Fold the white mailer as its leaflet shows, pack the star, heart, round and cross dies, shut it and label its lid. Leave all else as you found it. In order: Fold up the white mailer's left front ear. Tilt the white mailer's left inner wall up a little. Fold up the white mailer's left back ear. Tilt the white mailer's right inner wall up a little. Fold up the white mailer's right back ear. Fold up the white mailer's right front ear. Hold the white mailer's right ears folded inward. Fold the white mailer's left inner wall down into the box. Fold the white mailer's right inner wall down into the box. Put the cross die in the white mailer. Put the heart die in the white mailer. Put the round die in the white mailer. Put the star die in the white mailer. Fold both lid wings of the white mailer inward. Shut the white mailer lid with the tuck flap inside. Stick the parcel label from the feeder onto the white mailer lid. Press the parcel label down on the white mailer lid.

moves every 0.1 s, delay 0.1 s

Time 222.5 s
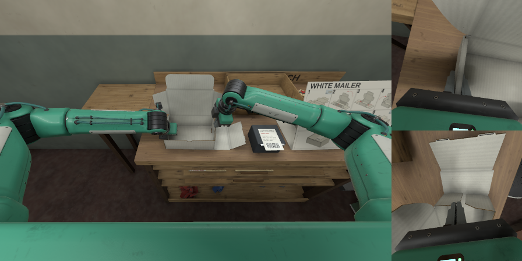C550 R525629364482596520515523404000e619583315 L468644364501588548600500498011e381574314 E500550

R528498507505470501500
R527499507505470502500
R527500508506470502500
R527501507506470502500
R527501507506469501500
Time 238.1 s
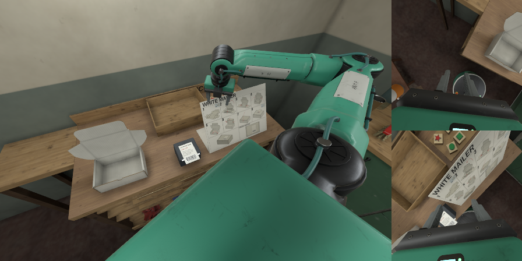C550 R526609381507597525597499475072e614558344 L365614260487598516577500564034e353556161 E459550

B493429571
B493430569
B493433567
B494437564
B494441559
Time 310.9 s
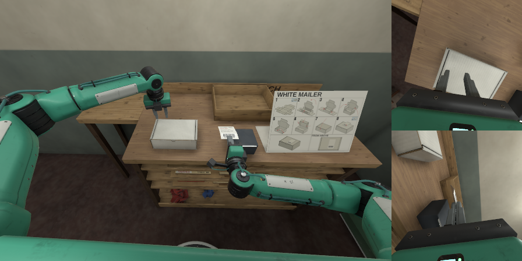C546 R534621357501513599500401513000e625613288 L460621390500599514599498517037e388563321 E503546

R440499516497500500500e440513532
R440499516496500500500e440509528 L500499499
R440499517496500501500e439505525
R439499517496500501500e439502521
R440499517496500500500e440500517
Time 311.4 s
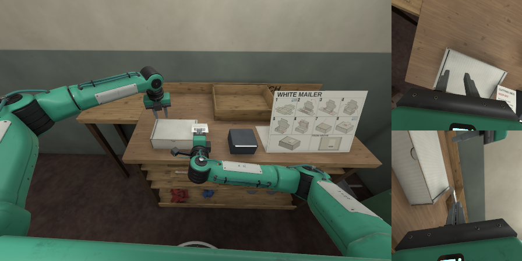C546 R502621366502520598500402520000e593619304 L460620390500599514599498517037e389563321 E503546

R444499515496499500500e444497513
R466499509
R489499502
hold
hold
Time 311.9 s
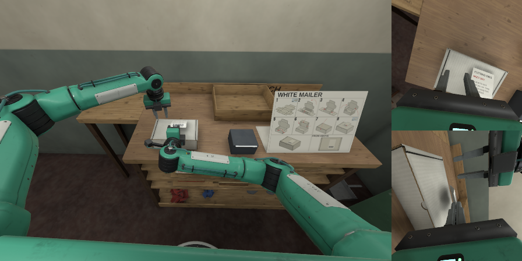C546 R480621372501525597500403525000e571619310 L460621389500599514599498517037e389563321 E503546

hold
hold
L499500499
L499500499
hold
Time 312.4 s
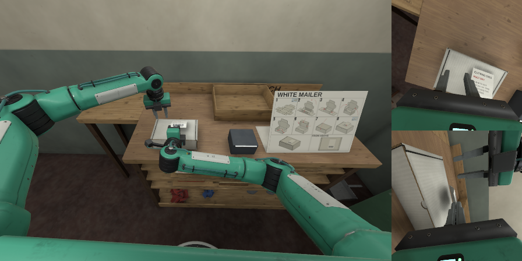C546 R480621372501524597500403524000e571619310 L460621390500599514599498517037e389563321 E503546

R501499499
hold
hold
R500508499500501500500 L515506502498504500464
R499517500 L530513505495508500500
R499522500 L538517507493510501500
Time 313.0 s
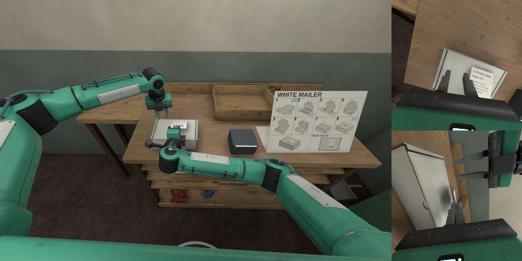C546 R479624372502525597500403524000e571620310 L463623391500599512599498513020e391564323 E503546

R499520500 L538516507493510501500
R499512498 L535516505494509500500
R499503498 L529516504496508500500
L517517502498505500500e524509507
L507518500e512507503
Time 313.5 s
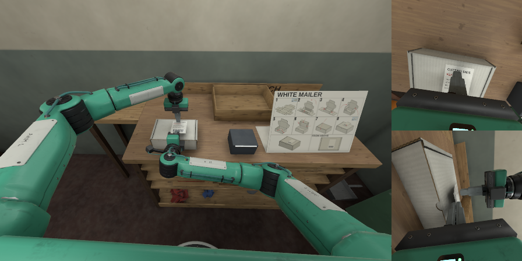C546 R478631372502524597500403524000e570623307 L480632394500600501600500497000e410570330 E503546

L500511499500500500500
R500498499500500500514
hold
R501499499
hold
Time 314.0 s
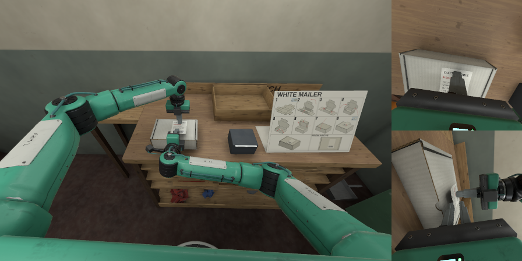C546 R478630373502525597501403525014e570622308 L481635395501600501600499496000e412571331 E503546

R501498496
R503492476e503501498
R509484455e509504495 L500503498
R526479454e524504494 L500497498
R543477464501501500500e538501494 L500491494
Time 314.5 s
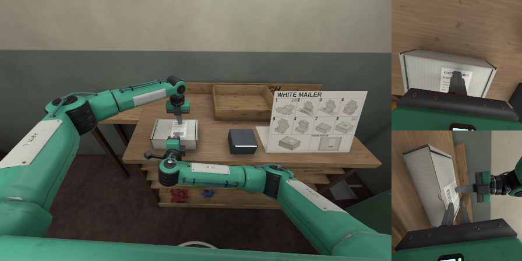C546 R481626360501525597500403525014e572624306 L481635395501600501600499496000e412571331 E503546

R553476471e547496493 L500491479
R556477473500501500540e550493491 L500497466
R558483479500501500540e556491487 L499506472
R557489487501500500540 L499511488
R538495495501500500529 L501509498
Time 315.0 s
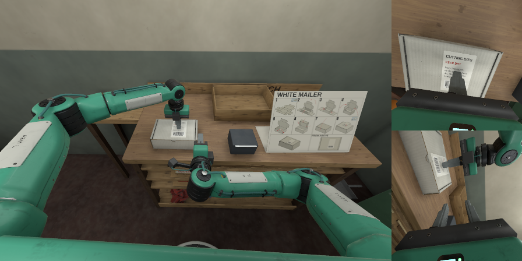C546 R509616348502524597501403524052e596622302 L480635384500600500600500496000e405570329 E503546

R515499498500501500500 L501503500
R501500500 L500496499
L499489495
L500489480
L500497466
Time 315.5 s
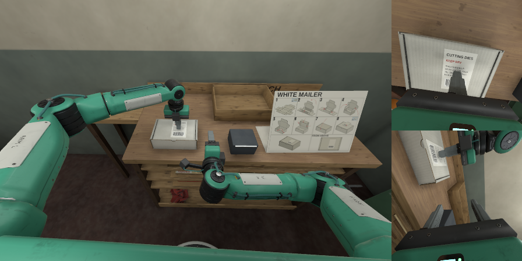C546 R515616347502525597501403525070e605620298 L480633382500600500600500496000e405570328 E503546

L499508472
L499513488
L500510498
R501500500 L501501500
L500481501
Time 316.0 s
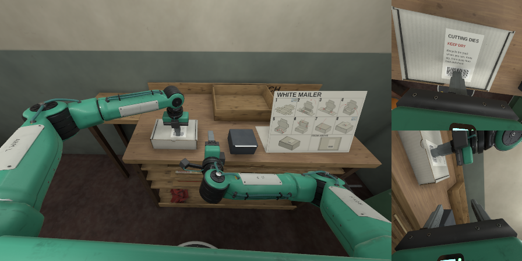C546 R515615347502524597501403524070e605620299 L480636374500600500600500496000e400572327 E503546

L501458503500500500540e501478503
L501444507500500500540e503471504
L501444511500500500540e507472505
L501445515500500500539
L501449515
